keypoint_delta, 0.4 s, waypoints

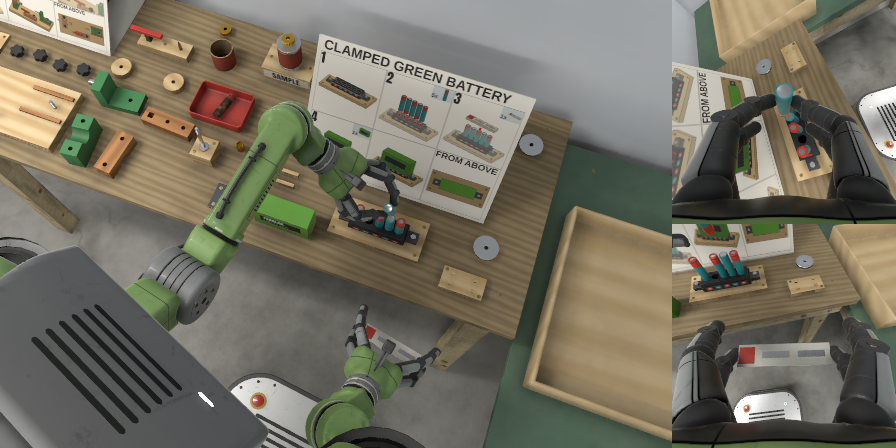R 99 1110 206, 41 64 65, 85 0 -53, 126, tips 18 -74 147, 18 74 147, -18 62 146, -18 -62 146. L 80 1071 452, 67 70 -25, -62 33 -71, 13, tips 18 13 147, 18 -15 147, -18 -36 146, -18 36 146. Base. Camera 2087, -1 93 36, 100 1 0

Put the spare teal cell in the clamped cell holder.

R500500500t500500500i500500500m500482502r500517502 L469516519513492508487513500t500491496i500516494m500500500r500500500 B500500500
